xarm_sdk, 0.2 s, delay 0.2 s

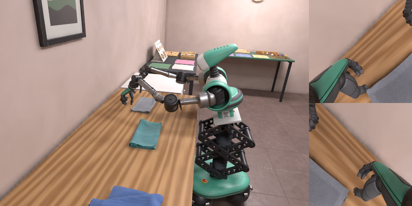R 728 -147 858, -13 -1 -99, 98 15 -13, 33, tips 15 23 124, 24 71 126, 7 71 125, -10 40 66, -22 39 59. L 725 116 856, -14 3 -99, -98 12 15, 33, tips 15 -23 124, 24 -71 125, 6 -71 125, -10 -40 66, -22 -39 60. Base. Camera 215 1651 1540, 18 -90 -39, -98 -21 3
right.set_servo_cartesian([727.9, -146.9, 857.7, -172.3, -0.6, 98.7])
right.set_gripper_position(294)
right.move_thumb(15.4, 22.6, 124.5)
right.move_index(23.9, 70.9, 125.5)
right.move_middle(6.5, 70.7, 125.4)
right.move_ring(-9.9, 39.9, 65.9)
right.move_little(-21.7, 39.2, 59.1)
left.set_servo_cartesian([724.7, 116.0, 855.8, 171.6, 0.9, -97.2])
left.set_gripper_position(293)
left.move_thumb(15.1, -22.8, 124.3)
left.move_index(23.7, -70.6, 125.5)
left.move_middle(6.5, -71.0, 125.2)
left.move_ring(-10.1, -40.5, 65.8)
left.move_little(-21.5, -38.9, 59.6)
base.move(0.0, 0.0, 0.0)

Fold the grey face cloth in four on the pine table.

right.set_servo_cartesian([715.6, -148.1, 867.4, -175.8, 0.4, 109.9])
right.set_gripper_position(319)
right.move_thumb(15.4, 20.9, 124.5)
right.move_index(23.9, 71.8, 125.5)
right.move_middle(6.5, 72.3, 125.4)
right.move_ring(-9.9, 39.9, 65.8)
right.move_little(-21.5, 39.1, 59.2)
left.set_servo_cartesian([697.4, 113.8, 869.4, 172.6, 2.2, -107.9])
left.set_gripper_position(321)
left.move_thumb(15.1, -21.0, 124.3)
left.move_index(23.7, -72.2, 125.5)
left.move_middle(6.5, -72.6, 125.2)
left.move_ring(-10.2, -40.6, 65.8)
left.move_little(-20.9, -38.9, 58.9)
base.move(-0.2, 0.0, 0.0)
